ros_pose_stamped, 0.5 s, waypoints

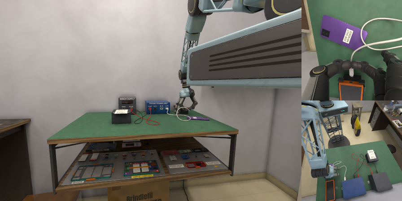R 773 -251 871, -8 -11 -99, 28 95 -12, 0, tips 0 -12 159, 30 94 177, 0 7 161, -30 94 177. Camera -81 423 1076, 92 -38 -12, -38 -92 1
pose: {position: {x: 0.7734, y: -0.2508, z: 0.8710}, orientation: {x: -0.145, y: -0.987, z: 0.059, w: 0.031}}
gripper: {position: 0.0000}
thumb: {thumb_x: 0.0000, thumb_y: -0.0116, thumb_z: 0.1592}
index: {index_x: 0.0303, index_y: 0.0942, index_z: 0.1766}
middle: {middle_x: 0.0000, middle_y: 0.0069, middle_z: 0.1607}
ring: {ring_x: -0.0303, ring_y: 0.0942, ring_z: 0.1767}

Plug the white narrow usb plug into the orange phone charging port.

pose: {position: {x: 0.7857, y: -0.2540, z: 0.8687}, orientation: {x: -0.147, y: -0.987, z: 0.058, w: 0.032}}
thumb: {thumb_x: 0.0000, thumb_y: -0.0035, thumb_z: 0.1540}
index: {index_x: 0.0303, index_y: 0.0938, index_z: 0.1769}
middle: {middle_x: 0.0000, middle_y: -0.0051, middle_z: 0.1536}
ring: {ring_x: -0.0303, ring_y: 0.0939, ring_z: 0.1769}
